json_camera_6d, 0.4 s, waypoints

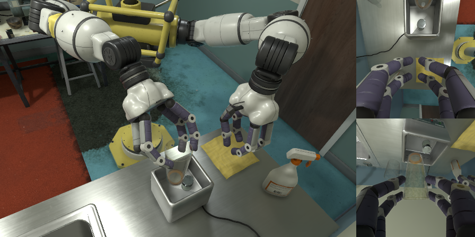R -8 106 732, 46 88 12, 73 -45 52, 58, tips 29 -42 233, 29 42 233, -29 48 234, -29 -49 234. L 211 87 845, -14 75 65, -50 -62 61, 15, tips 29 20 235, 29 -20 234, -29 -24 235, -29 20 235. Camera 895, 7 -70 -71
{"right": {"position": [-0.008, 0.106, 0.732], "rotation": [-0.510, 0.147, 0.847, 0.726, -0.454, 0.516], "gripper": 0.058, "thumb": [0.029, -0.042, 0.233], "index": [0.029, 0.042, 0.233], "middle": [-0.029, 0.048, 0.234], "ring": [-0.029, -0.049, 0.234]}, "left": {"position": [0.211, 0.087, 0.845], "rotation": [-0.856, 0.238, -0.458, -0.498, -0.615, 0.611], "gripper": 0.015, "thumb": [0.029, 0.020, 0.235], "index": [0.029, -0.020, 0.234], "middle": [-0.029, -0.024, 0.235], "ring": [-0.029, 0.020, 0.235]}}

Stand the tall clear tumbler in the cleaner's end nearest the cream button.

{"right": {"position": [-0.012, 0.139, 0.766], "rotation": [-0.510, 0.148, 0.847, 0.726, -0.455, 0.516], "gripper": 0.044, "thumb": [0.029, -0.036, 0.232], "index": [0.029, 0.033, 0.231], "middle": [-0.029, 0.031, 0.230], "ring": [-0.029, -0.032, 0.231]}, "left": {"position": [0.211, 0.087, 0.845], "rotation": [-0.856, 0.240, -0.457, -0.499, -0.615, 0.611], "gripper": 0.056, "thumb": [0.029, 0.041, 0.235], "index": [0.029, -0.041, 0.234], "middle": [-0.029, -0.040, 0.235], "ring": [-0.029, 0.040, 0.235]}}
